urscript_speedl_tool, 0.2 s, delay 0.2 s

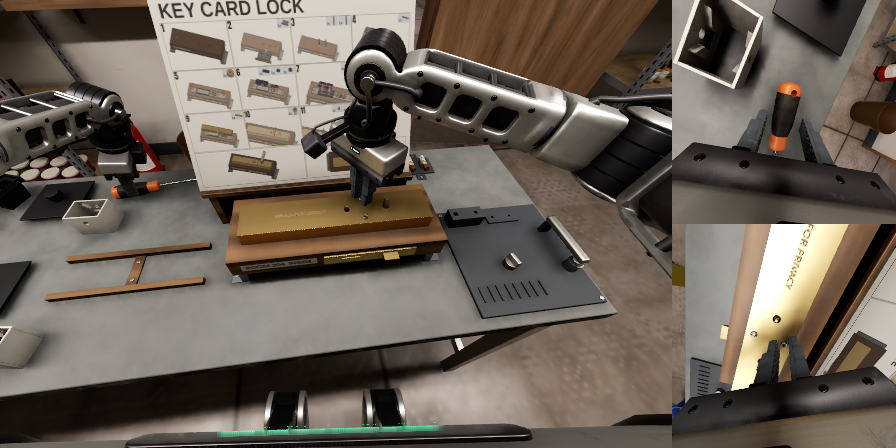R 45 339 323, 0 100 0, -65 0 76, 15. L -481 437 455, -31 95 7, -30 -17 94, 46. Base. Head -1 53. Camera 468, 0 80 60, 100 0 0

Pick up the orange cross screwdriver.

speedl(in_tool([0.000, -0.001, 0.001, 0.00, 0.01, -2.10]), a=5) # right
rq_move(221) # right
speedl(in_tool([0.000, 0.003, 0.018, 0.00, 0.00, 0.00]), a=5) # left
rq_move(149) # left
set_base([0.000, 0.000, 0.00])
set_head([0.00, 0.00])
